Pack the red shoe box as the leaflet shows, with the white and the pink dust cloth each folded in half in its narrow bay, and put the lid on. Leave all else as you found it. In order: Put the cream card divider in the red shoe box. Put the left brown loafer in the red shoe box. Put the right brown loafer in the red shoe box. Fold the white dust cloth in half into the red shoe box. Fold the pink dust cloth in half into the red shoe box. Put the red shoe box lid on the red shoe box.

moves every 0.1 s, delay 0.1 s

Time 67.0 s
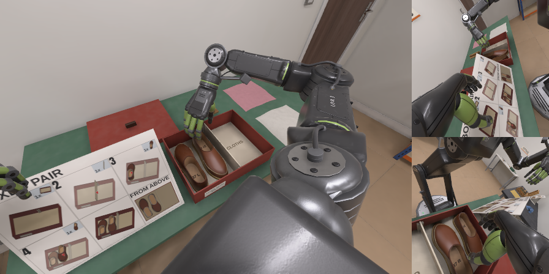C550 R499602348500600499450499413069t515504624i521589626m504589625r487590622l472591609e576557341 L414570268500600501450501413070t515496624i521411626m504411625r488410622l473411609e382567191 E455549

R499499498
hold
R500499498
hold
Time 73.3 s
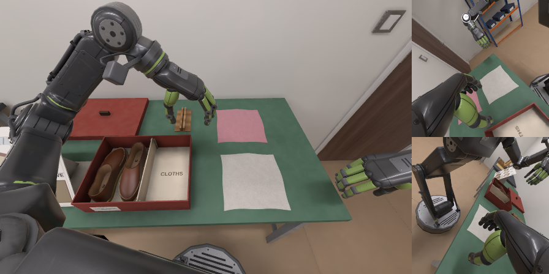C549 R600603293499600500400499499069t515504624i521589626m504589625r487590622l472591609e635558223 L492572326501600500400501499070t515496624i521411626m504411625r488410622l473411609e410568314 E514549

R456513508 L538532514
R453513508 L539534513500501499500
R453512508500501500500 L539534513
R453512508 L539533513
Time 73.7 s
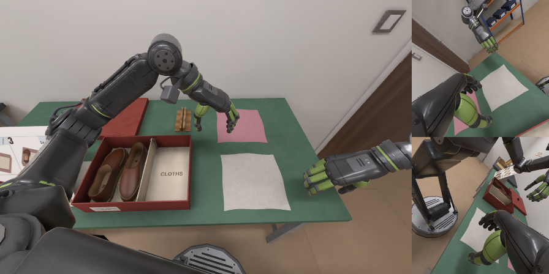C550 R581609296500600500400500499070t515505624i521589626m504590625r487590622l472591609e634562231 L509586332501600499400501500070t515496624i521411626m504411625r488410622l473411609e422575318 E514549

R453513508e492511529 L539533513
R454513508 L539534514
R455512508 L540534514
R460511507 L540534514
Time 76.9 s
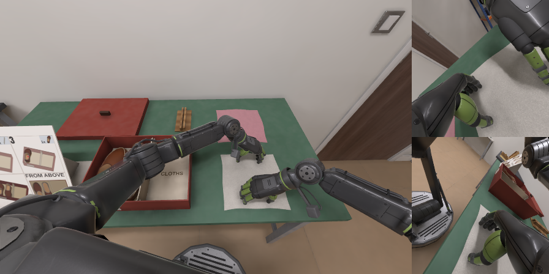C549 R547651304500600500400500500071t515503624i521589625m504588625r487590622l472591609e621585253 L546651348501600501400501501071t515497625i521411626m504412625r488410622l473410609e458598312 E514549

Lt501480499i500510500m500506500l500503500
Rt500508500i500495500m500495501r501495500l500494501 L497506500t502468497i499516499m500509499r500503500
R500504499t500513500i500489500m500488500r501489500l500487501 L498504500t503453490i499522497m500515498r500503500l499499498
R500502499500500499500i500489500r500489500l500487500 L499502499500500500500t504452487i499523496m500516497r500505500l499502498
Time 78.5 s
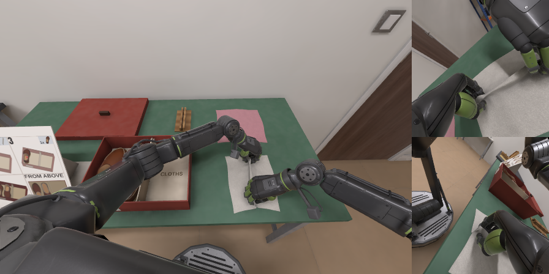C549 R547651303500600501400500500000t517548617i521560624m504560623r487561622l472563609e620585252 L546651346501600500400501501003t516460622i521442624m504442624r488444622l472443609e457598311 E514549

Rt500500501m500498500l500497500 L499498500t499504503i500500501m500502501r500506500l500505500
Rt500500501r500497500l500497500 Lt499509503i500496501
Rt500501501m500498500 Li500496501m500503501r500506499l500505500
Ri499491497m500498500r500498500l500498500 L499499499m500504501r500504499l501505500
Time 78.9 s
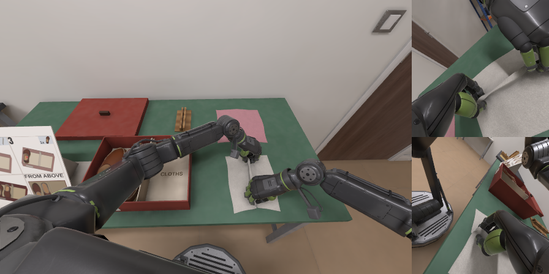C550 R547651303500600501400500500000t517546619i521559625m504559623r487557622l472559609e621585252 L546650347501600500400501501005t515464624i521442625m504444625r488450622l472447609e457598311 E514549

Lm500505500
Rt500503499m500498500r500498500l500498500 Lm500506499
Ri500491497 Lm500506499l500501500
Lt500498500m500501500r500497500l500498500
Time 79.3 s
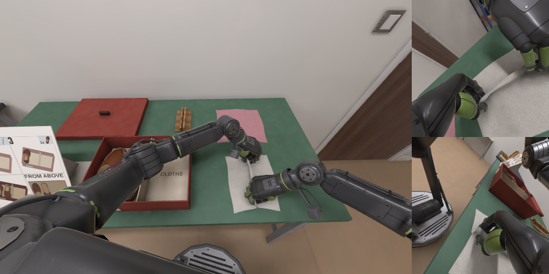C550 R547651303500600500400500500000t516545620i520558625m504558624r487555622l472557609e621585252 L546650347501600501400501501007t515467624i521440625m504450625r488453621l473451609e457598311 E514549

Lt501492498i500503499m500501499l500496500
R500498499t500504499i500491497m500498499 L499498499t501485496i500507498m500502498l500497500
R500495499 L499495499t502483494i499509497m500504497
R499489499r500499499l500499500 L499488499m500504498
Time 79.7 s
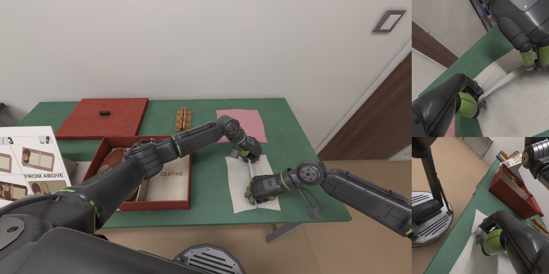C550 R547650303500600500400500500000t516544620i521558625m504557624r487554622l472556609e621585252 L546650346500600500400500501000t516460623i521443624m504450625r488450621l473448609e457598310 E514549

R498482499i499491497 L499481499r500501500e497492506
R498478500 L499478499e497490507
R499478500 L499479500
R500484499m500498500 L499484500
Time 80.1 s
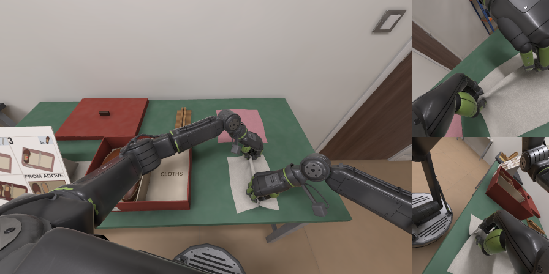C550 R547643303500600501400500500000t516544620i521557625m504557624r487553621l472555609e622582252 L546643346501600501400501501000t517458622i520443624m504451625r487450621l473448609e455596313 E514549

R499492499t501505499 L499492499
Ri500491497
Rt501506498i500490497m501498499r500499500l500499500
Rm501497499
Rt500507498r500498500
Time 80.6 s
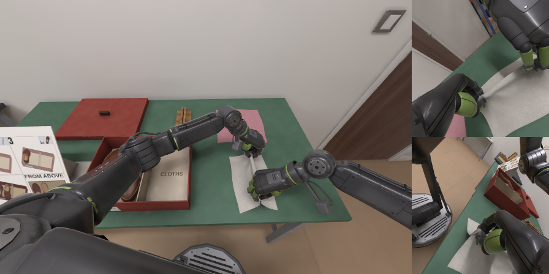C550 R547640303500600500400500500000t517544621i522557626m504557624r487553621l472554609e623581252 L546640346501600501400501501000t517458622i520443624m504451625r488451621l473448609e455594313 E514549

Rm500497499l500499500
Ri499490496
Ri499489496m500497499l500499500
Rt500508497m500496499r500499500
hold
Rl500499500
hold
Ri498488496
hold
Rr500499500
Rt501509497
hold
R499492499l500499500 L499492500
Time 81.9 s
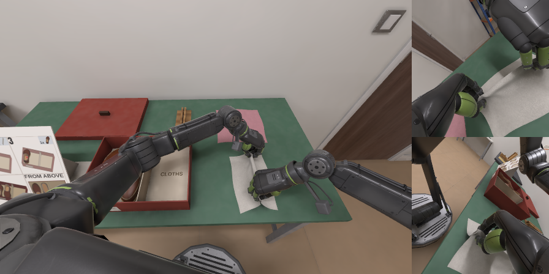C550 R547640303500600500400500500000t516544622i521557626m504555625r487550621l472552609e623581252 L546640346501600501400501501000t517458622i520443624m504451625r488451621l473448609e455594313 E514549

R499479499m500496498r500499500 L499479500
R499467500t501510496 L498466499
R498459499 L498458499
R492458500e502483509 L492457500
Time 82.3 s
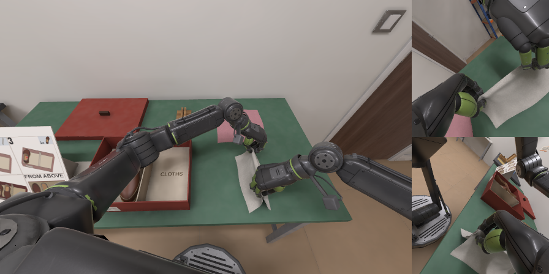C550 R547627303500600501400500500000t516544622i521557626m504555625r487550621l472551609e624576252 L546627346501600501400501501000t517458622i520443624m504451625r488451621l473448609e454589316 E514549

R481462501e496486518 L480462502
R467471503499499500500e487493529 L466471505500499500500
R454485505 L454485506
R446495506500499500500 L446495507499498500500
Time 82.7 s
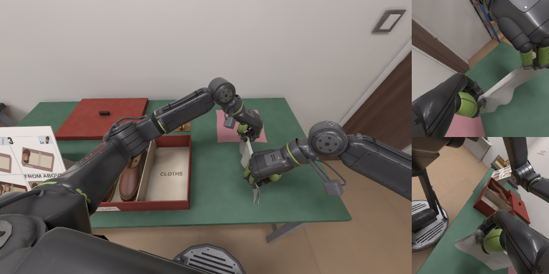C549 R537615304500600500400500499000t516544622i521557626m504555625r487549621l472551609e621572260 L535615348501600501400501500000t517458622i520443624m504451625r488451621l473448609e447585319 E514549

R445499506500499500500 L445500506
R446499506500499500500 L445500506499499500500
R447500506 L446500506499499500500e458496489
R448501504501499501500 L448501505
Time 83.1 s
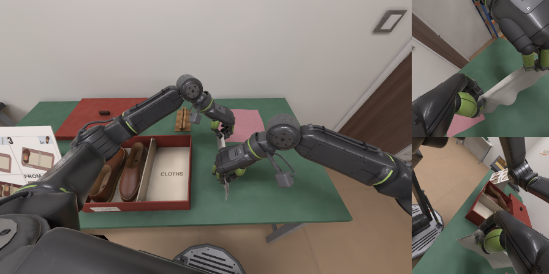C550 R514615307500600499400500498000t516544622i521557626m504555625r487549622l472551609e608575276 L512614350501600500400501498000t517458622i520443624m504451625r488451621l473448609e429586315 E514549

R450503503e461502526 L450503504500499500500
R454507501 L454507502
R459511499 L459512500
R464516498 L464516498
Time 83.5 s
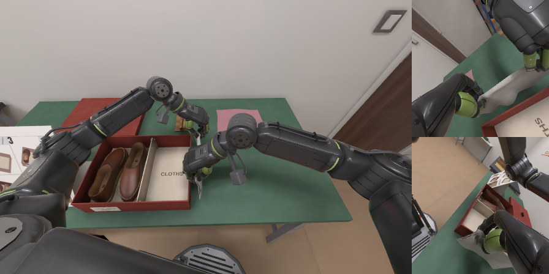C550 R493617308500600500400500497000t516544622i521557626m504555625r487550622l472551609e591576288 L491617352502600501400502497000t517458622i520443624m504451625r488451621l473448609e412585308 E514549

R467519498 L467518498
R470521498 L470520498
R473523499 L472522499
R475525499 L475523498
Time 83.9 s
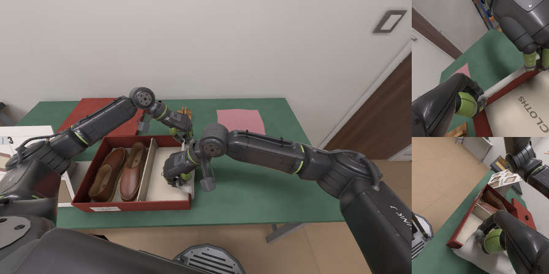C550 R478625308500600500400500497000t516544622i521557626m504555625r487549622l472551609e577580292 L477626351501600500400501497000t517458622i520443624m504451625r488451621l473448609e402585300 E514549

R478526498 L478524498
R480527498500500501500 L480525498
R482526498500500503500 L482525499500500501500
R485522499501500507500 L484521499
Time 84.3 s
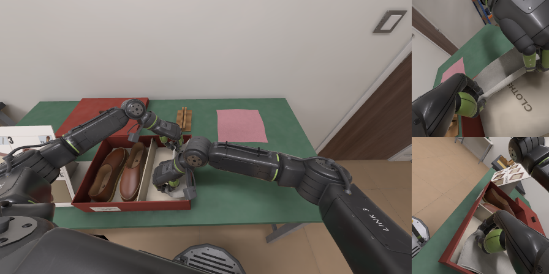C550 R468637307499600499400499497000t516544622i521557626m504555625r487549622l472551609e567587291 L467637351501600500400501497000t517458622i520443624m504451625r488451621l473448609e398587294 E514549

R487516499501500512500 L485515499500500502500
R489511498500500515500 L487509498500500503500
R491507498500500516500 L489506498500500503500
R492505499500500515500 L490505499500500502500t499495498i500503499m501503499
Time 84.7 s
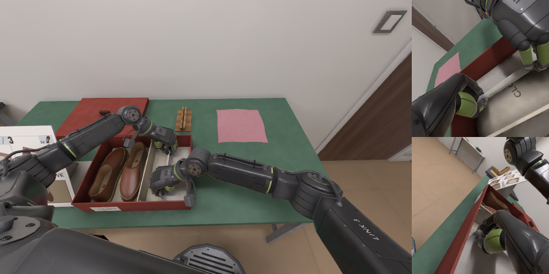C550 R462644307481598499402481497000t516544622i521557626m504555625r487549622l472551609e566595286 L460643351498600500400498497000t517458622i520443624m504451625r488451621l473448609e396587292 E514549

R494504499500500512500 L491503499500500502500t499498500i500502500m500502500
R496503499500500509500 L494501499t499497499m500502499
Lt499496499l500501500
R500499499 L500499499t499495499i500504499m500503499r500501500
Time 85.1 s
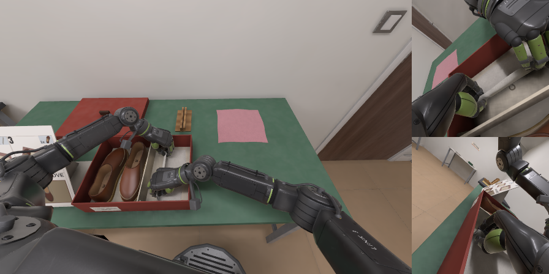C550 R459646307466594499406466497000t516544622i521557626m504555625r487549622l472551609e567603281 L457645351496600500400496497000t517459623i520443625m504451625r488451621l473448609e395587291 E514549

Re500497502
Lt499494498
Lt499493497i500505498m501504498r500501500l500501500
hold
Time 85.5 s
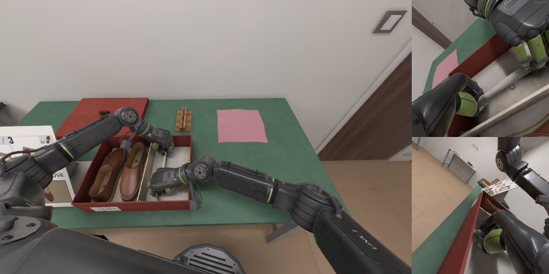C550 R458645307466594499406466497000t516544622i521557626m504555625r487549622l472551609e567602281 L457645351496600500400496497000t517458623i521443625m504451625r487452621l473449609e395587291 E514549

Lt499492497l500501500
R502499498 L503498498
Li500505498
L502498499t499491497i500506498m500505498
hold
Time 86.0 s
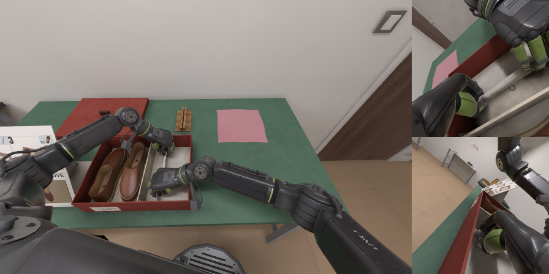C550 R459645307466594499406466497000t516544622i521557626m504555625r487549622l472551609e567602281 L457645351496600500400496497000t517458623i521443625m504451625r487452621l473450609e395587291 E514549

hold
Lt499490496
Rt501506498i500491497m501498499r500502500l500502500 Lt499494498i500504499m501501499r500498501l499498500
Rt500496500i500499498m500504500r500509501l499507500 Lt498503500i500498500m501493500r500491501l499495500
Rt499487502i500507499m500509500r500511500l500514500 Lt498511502i500493501m501485500r500484500l499487501
Rt499485502i500509499m500510500r500514500l500511500 Lt498513501i500491500m500484500l500485500
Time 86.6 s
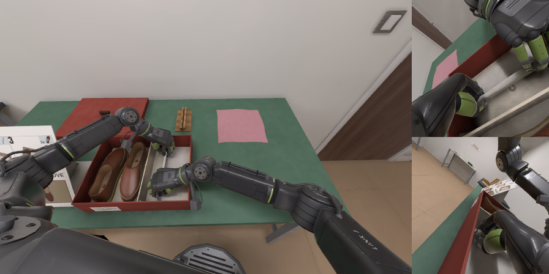C550 R459646307466594499406466497000t516542622i521557625m504557625r487554622l472555609e567602281 L457645351496600500400496497000t517459623i521443625m504448625r487447622l472447609e395587291 E514549

Rt499487502l500509500 Lt499511501m500489500r500491500l500489500
Rt500494501m500503501l501505500 Li500497500r500495500l501493499
Lm500499500
hold
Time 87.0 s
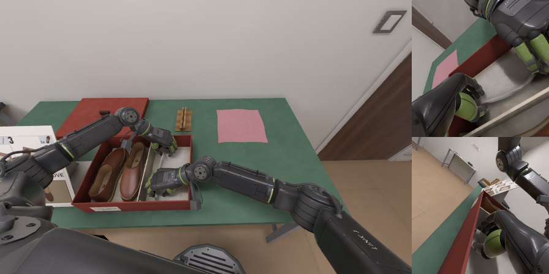C550 R459646307466594499406466497023t515528624i521566625m504566625r487566622l472567609e567602281 L457645351496600500400496497022t515472624i521434625m504434625r487434622l473432609e395587291 E514549

R501493499 L501493499
R501484498 L501484499
R504472499 L504472499
R508461499500500498500 L508461499e497486506
